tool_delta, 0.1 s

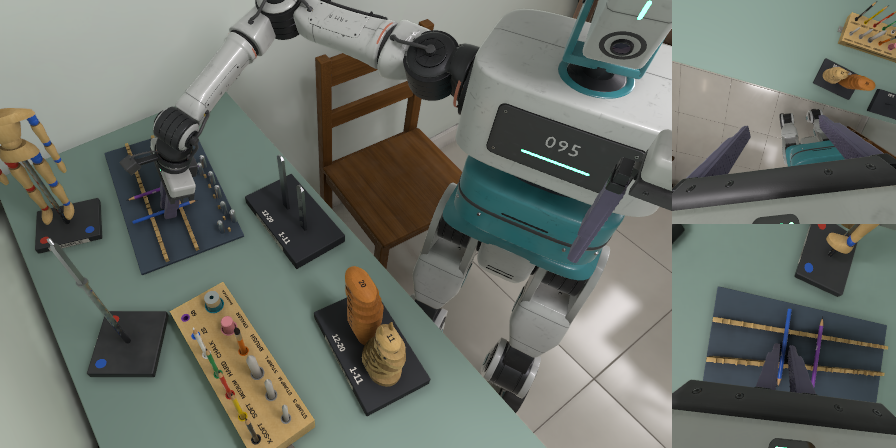R -363 856 690, -32 95 7, -44 -21 87, 16. L 330 466 283, 0 100 0, -86 0 51, 128. Base. Camera 884, 0 80 60, 100 0 0

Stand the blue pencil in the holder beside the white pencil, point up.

R500499500500500500484 B500500500
